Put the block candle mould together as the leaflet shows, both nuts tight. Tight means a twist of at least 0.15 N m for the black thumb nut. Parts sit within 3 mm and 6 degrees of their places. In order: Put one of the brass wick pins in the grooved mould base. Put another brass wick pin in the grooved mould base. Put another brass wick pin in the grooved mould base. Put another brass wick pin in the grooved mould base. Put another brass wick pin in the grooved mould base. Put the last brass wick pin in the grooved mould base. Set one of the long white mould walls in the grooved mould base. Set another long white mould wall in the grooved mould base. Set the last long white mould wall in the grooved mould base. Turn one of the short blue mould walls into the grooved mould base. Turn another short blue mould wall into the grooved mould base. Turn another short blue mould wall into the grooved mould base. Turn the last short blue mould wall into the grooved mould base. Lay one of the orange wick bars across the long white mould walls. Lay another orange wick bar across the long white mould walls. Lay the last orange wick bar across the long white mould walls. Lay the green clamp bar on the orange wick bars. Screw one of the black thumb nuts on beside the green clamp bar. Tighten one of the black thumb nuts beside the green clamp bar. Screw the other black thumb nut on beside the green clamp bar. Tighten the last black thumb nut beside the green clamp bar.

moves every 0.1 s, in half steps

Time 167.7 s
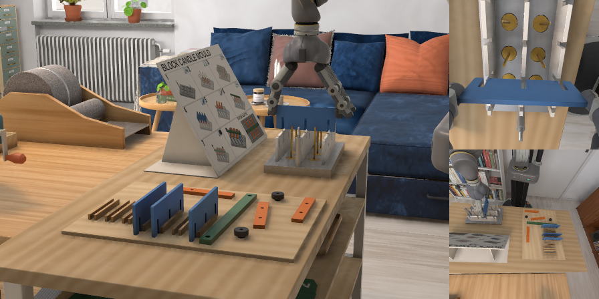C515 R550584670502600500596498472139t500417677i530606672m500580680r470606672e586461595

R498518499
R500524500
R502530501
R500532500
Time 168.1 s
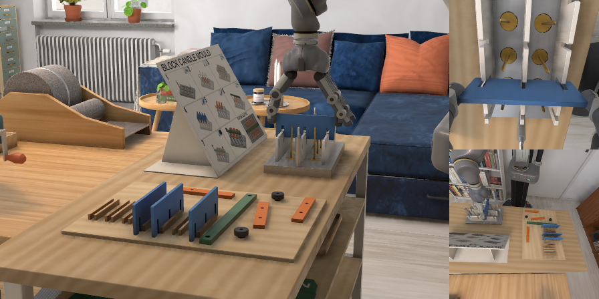C515 R550590669502600500596498472139t500417677i530606672m500580680r470606672e583463596

R500528500
R500522500
R500512500
hold
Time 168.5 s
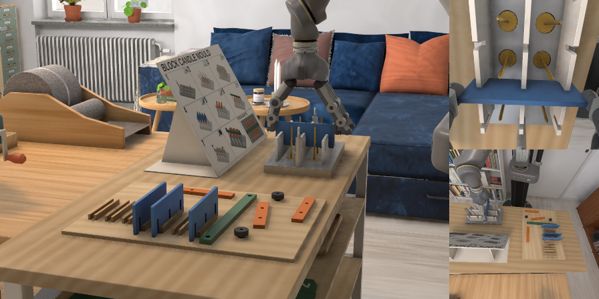C515 R550594670502600500596498472139t500417677i530606672m500580680r470606672e580465598

hold
hold
R500512500
R500524500
R500526500
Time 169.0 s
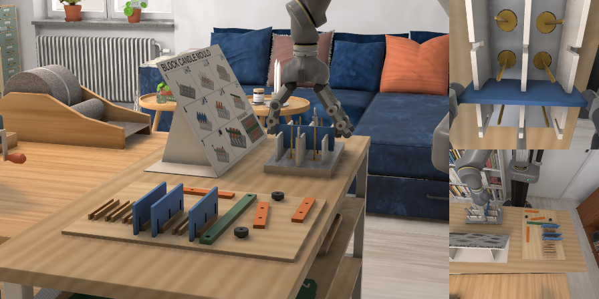C515 R550597669502600500596498472139t500417677i530606672m500580680r470606672e579466598

R500520500
R500514500
R500508500
R500504500
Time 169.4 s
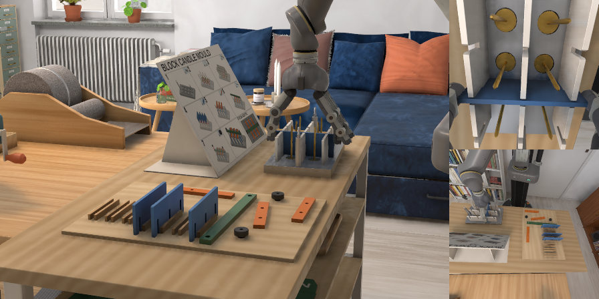C515 R550600669502600500596498472139t500417677i530606672m500580680r470606672e577467599

hold
hold
Rt500513503m500479503
Rt500499500i500501500m500500501r500501500
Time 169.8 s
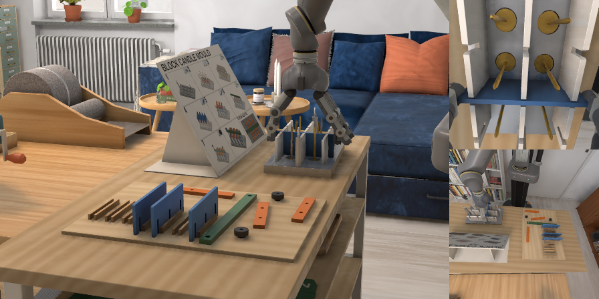C515 R550600669502600500596498472140t500417677i530606672m500580679r470606672e577467599

Rt500498500m500501500
Rt500497500m500502501
Rt500497501i500501500m500502501r500501500
Rt500494500i500505497m500505500r500505497
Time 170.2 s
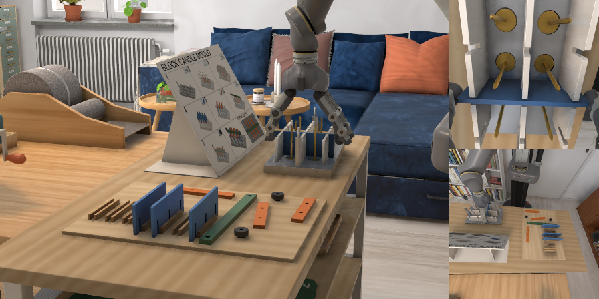C515 R550600669502600500596498472149t500413677i530606671m500585680r470606671e577467599

Ri500512492m500505499r500512492
Rt500496499m500504499
R500486500
R500464500i500505496m500502499r500505496
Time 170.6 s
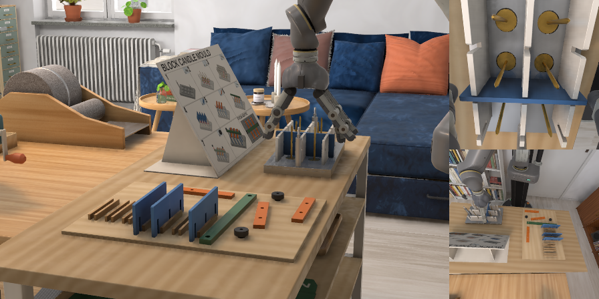C515 R550598669502600500596499472152t500408676i530615665m500589679r470615665e578467599

R494452487500494500500i500505496r500505496
R481454461500486500500i500505496r500505496
R469468438500476500500i500505496r500505496
R457484418500468500500i500505495r500505495
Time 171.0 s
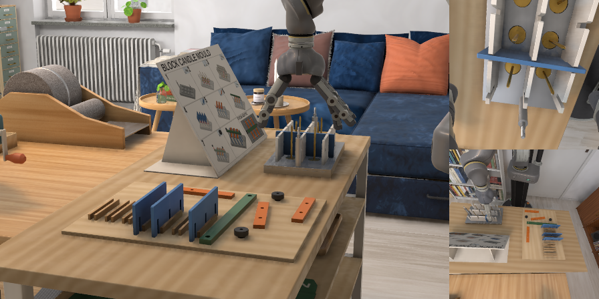C515 R545590659501600501599499486152t500408676i530620661m500590678r470620661e584462593

R452496406499464497500i500505496r500505496
R450500402499462497500
R448502401500462500500
R451500405499462502500i500504496r500504496
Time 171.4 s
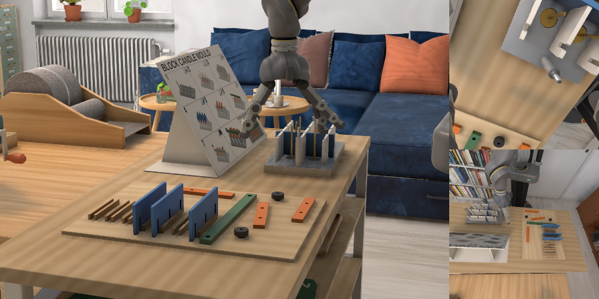C515 R533590638501600501599498515152t500408676i530622659m500590678r470622659e587459584

R450500402497462501500
R450500402498464499500
R450498402500464500500i500504496r500504496
R451498405499462502500i500503497r500503497
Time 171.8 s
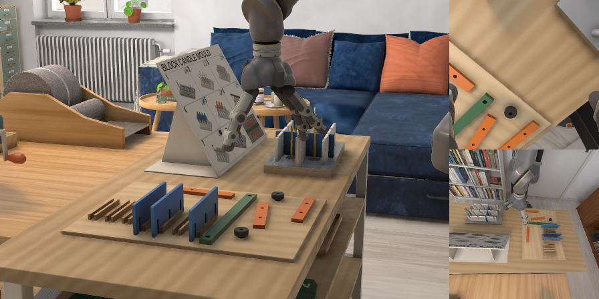C515 R522589616501600502590498543152t500408676i530621660m500590678r470621660e588458577

R451498405497462501500
R452500403498464499500
R450500402500464500500
R450500402499462502500i500503497r500503497
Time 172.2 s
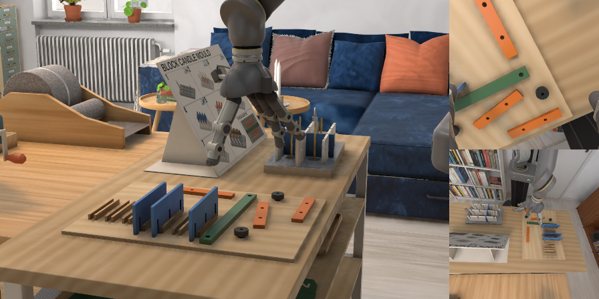C515 R511589594501600502574498567152t500408676i530620661m500590678r470620661e586460571

R451500405497462501500
R451500405497462501500
R449500404499464502500i500503497r500503497
R450500402500464500500
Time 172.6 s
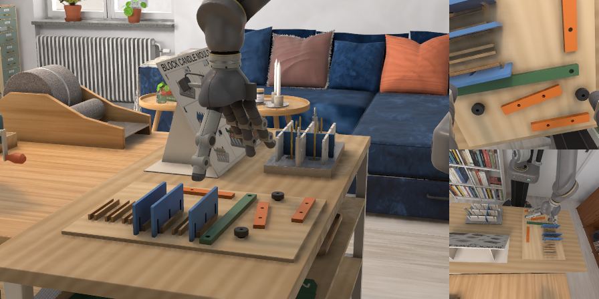C515 R500589573501600502552498585152t500408676i530619662m500590678r470619662e582464565

R451504408500464500500i500503497r500503497
R455512414497466501500i500503497r500503497
R468522435497474501500i500503497r500503497
R482534467499488502500
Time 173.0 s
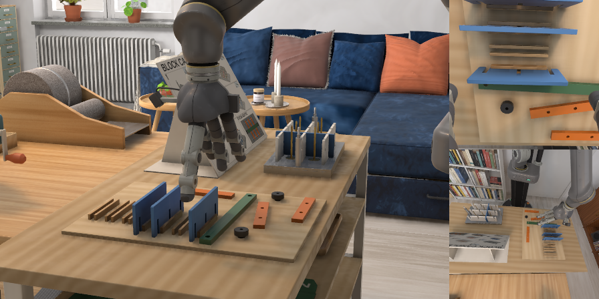C515 R492593556501600502531498595152t500408676i530616664m500590678r470616664e575470559

R493532489499496502500
R499516497
R502502501i500506495r500506495
hold
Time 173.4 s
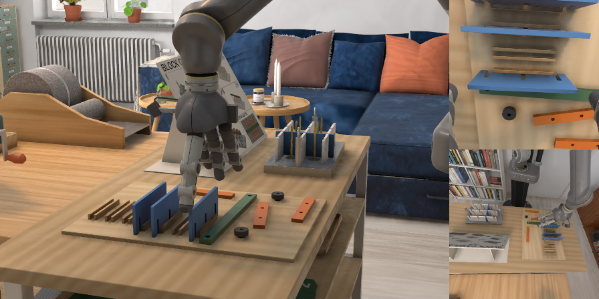C515 R491596555501600501530499595152t500408676i530616664m500590678r470616664e573472558

hold
R502512501i500505496r500505496
R502524501i500505496r500505496
R501530503i500505496r500505496
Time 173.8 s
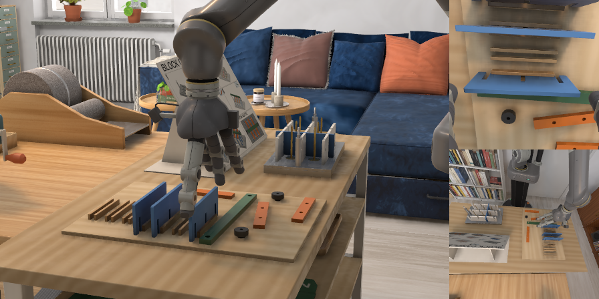C515 R491600555501600501530499595152t500408676i530622660m500590678r470622660e572473558

R499528502i500504496r500504496
R500518500
R500510500i500503497r500503497
hold
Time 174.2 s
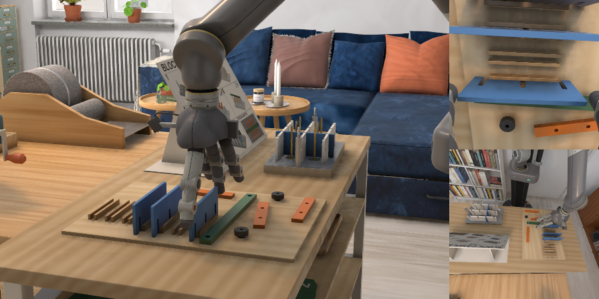C515 R491604556501600501530499595152t500408676i530621660m500590678r470621660e570475557

R502502501i500503497r500503497
Ri500504496r500504496
hold
Rt500504500i500504497m500496500r500504497
Rt500512500m500488500
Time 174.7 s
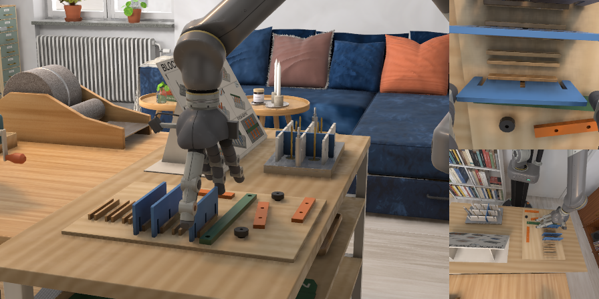C515 R491604556501600501530499595152t500408676i530622660m500589678r470622660e570475557

Rt500506502i500502498m500490503r500502498
Rt500501500i500501499m500499500r500501499
Rt500503501i500499500m500492502r500499500
Rt500515504i500495504m500475504r500495504
Rt500525505i500493506m500459503r500493506
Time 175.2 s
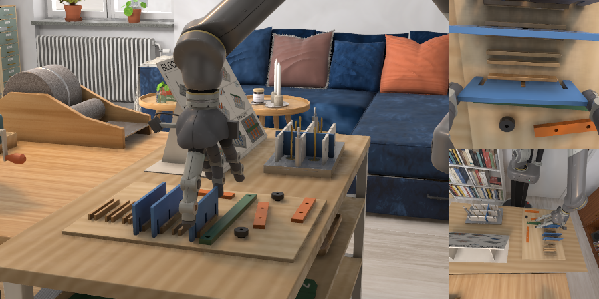C515 R491604556501600501530499595141t500415677i530621660m500580679r470621660e570475557

Rt500527505i500492506m500458503r500492506
R500496500i500492506m500458502r500492506
R500480500i500492506m500457502r500492506
R501460503i500492505r500492505
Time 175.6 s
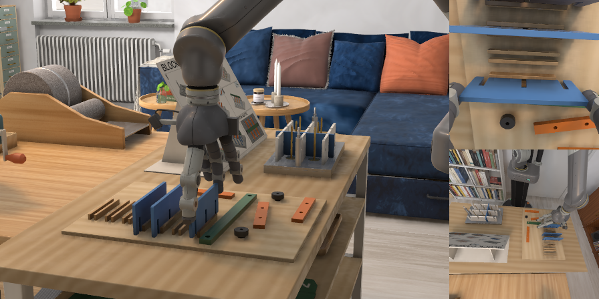C515 R491602556501600501531499595140t500417677i530613666m500580679r470613666e571474557

R505434515500506500500i500492505r500492505
R514416529500510500500i500492505r500492505
R527422550500518500500i500492505r500492505
R537440572500526500500i500492504r500492504
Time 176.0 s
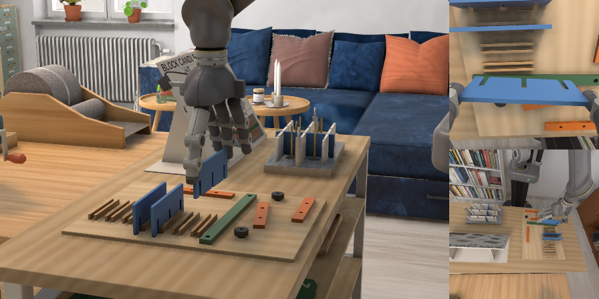C515 R496584564500600501541499591139t500417677i530602673m500580679r470602673e579466561

R543458587500530500500i500493503r500493503
R546472593501530498500
R547482596501532498500i500496502r500496502
R545490595501534498500
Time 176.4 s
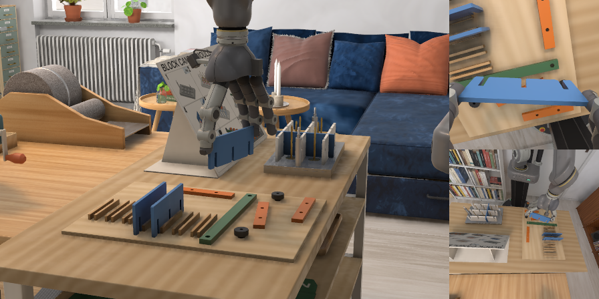C515 R506579585500600501562499579139t500417677i530596676m500580679r470596676e588459568

R547492596501534498500
R547490596501532498500
R547490596501532498500
R547490596501532498500
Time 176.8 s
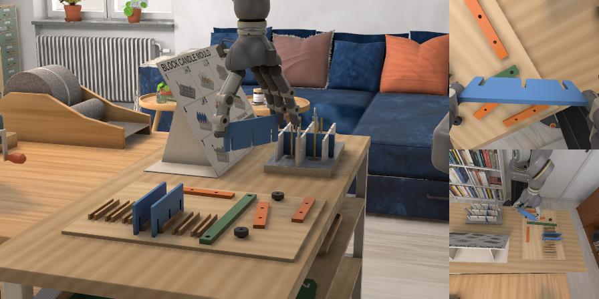C515 R515577604501600501578499563139t500417677i530594677m500580679r470594676e594456574

R548492597501534498500
R547490596500534500500
R547490596500532500500
R547490596501532498500
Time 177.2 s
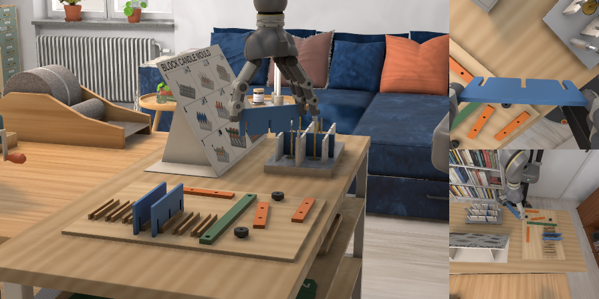C515 R527575628501600500593499538139t500417677i530594677m500580679r470594677e597454580

R547492596501534498500
R547492596501534498500
R547490596501532498500
R548490594502532501500
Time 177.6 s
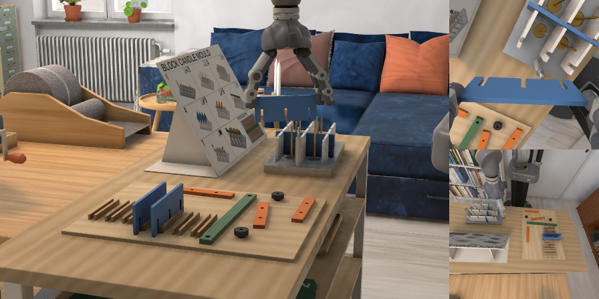C515 R537573649502600500599498513139t500417677i530594677m500580679r470594677e595455586

R548490594502532501500
R547490596501532498500
R546496598501534498500
R545506595500532500500
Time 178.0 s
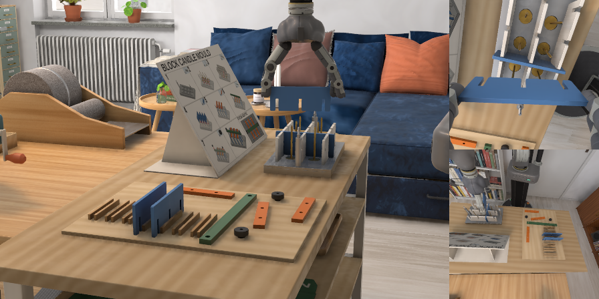C515 R546571668502600500599498490139t500417677i530594677m500580679r470594677e591458593

R543526582500528500500
R534548566503524499500
R518554538503514499500
R507546516
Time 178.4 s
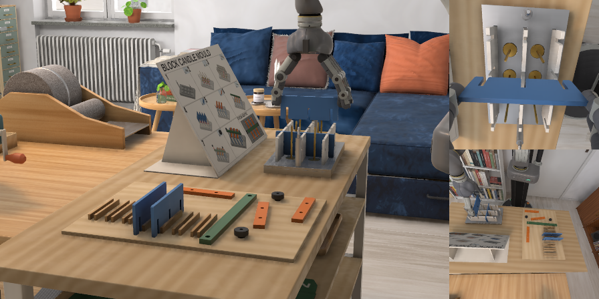C515 R554581683502600499596498473139t500417677i530594677m500580679r470594677e583464602

R502526501502500501500
R501508498
hold
hold
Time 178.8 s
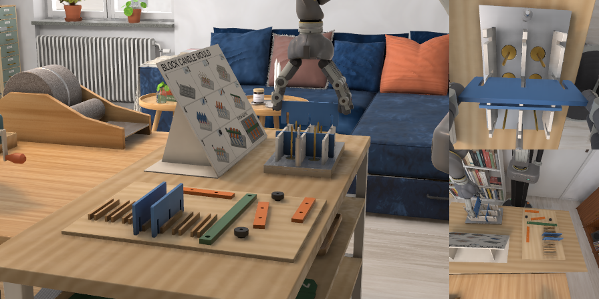C515 R554584683502600500596498473139t500417677i530594677m500580679r470594677e582465603

R498504499
R498508499
R498516499
R500526500
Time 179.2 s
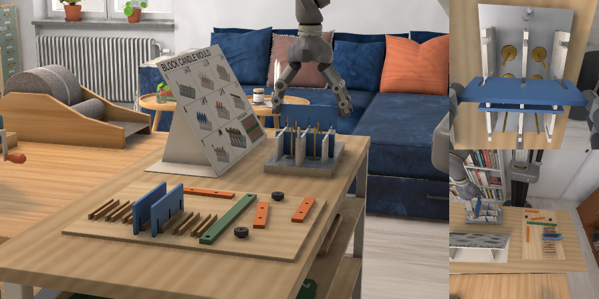C515 R554586683502600500596498473139t500417677i530594677m500580679r470594677e581466603

R500532500
R501530498
R501526498
R500522500
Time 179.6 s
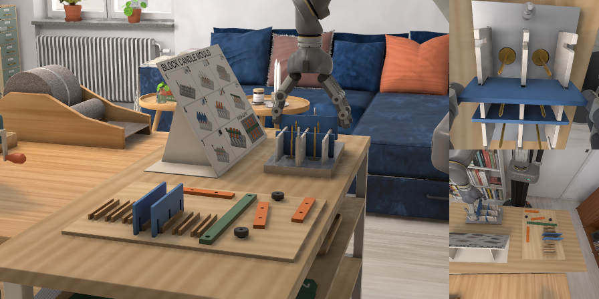C515 R554593682502600500596498473139t500417677i530594677m500580679r470594677e579468605

R500512500
hold
hold
R500500500
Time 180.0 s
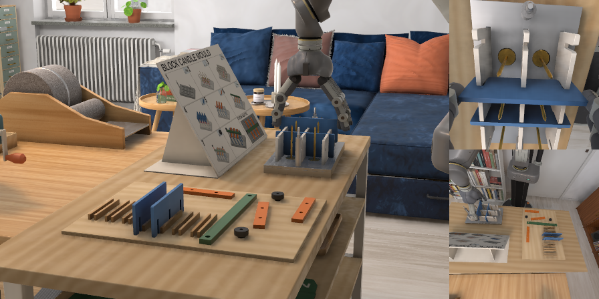C515 R554594682502600500596498473139t500417677i530594677m500580679r470594677e578469605

R500502500
R500512500
R500522500
R500526500
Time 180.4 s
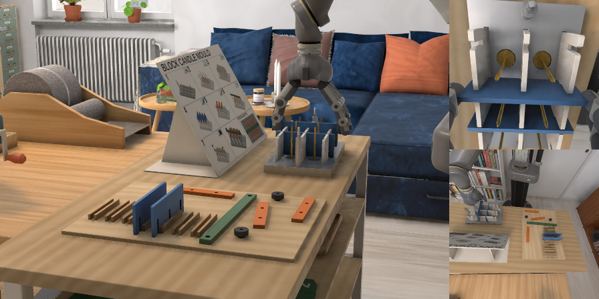C515 R554597683502600500596498473139t500417677i530594677m500580679r470594677e577470606

R500522500
R500514500
R500508500
hold
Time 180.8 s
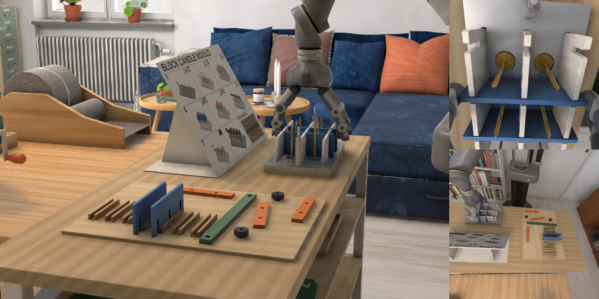C515 R554600683501600500596499473139t500417677i530594677m500580679r470594677e575471607

hold
Rt500519504m500467504
Rt500506502m500489503
Rt500499500m500501500
Rt500498500m500502500
Rt500497500m500503500
Rt500497501m500503501
Rt500495500i500515492m500506500r500515492
